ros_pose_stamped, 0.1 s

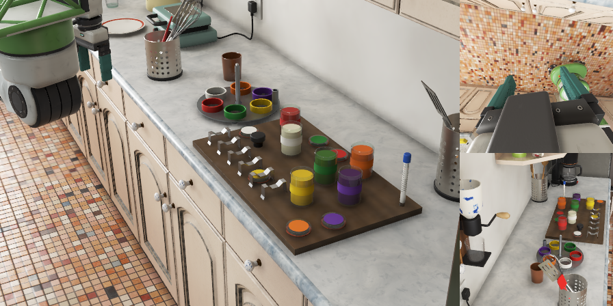R 680 394 1115, 0 0 -100, 0 -100 0, 94. Base. Camera -230 -1135 1824, 59 65 -49, 73 -68 -3
pose: {position: {x: 0.6799, y: 0.3941, z: 1.1147}, orientation: {x: 1.000, y: 0.000, z: 0.000, w: 0.000}}
gripper: {position: 0.0940}
base: {forward: 0.0000, left: 0.0000, turn_left: 0.000}

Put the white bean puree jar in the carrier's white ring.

pose: {position: {x: 0.6806, y: 0.3945, z: 1.1140}, orientation: {x: 1.000, y: 0.000, z: 0.000, w: 0.000}}
base: {forward: 0.0110, left: 0.0110, turn_left: -0.013}
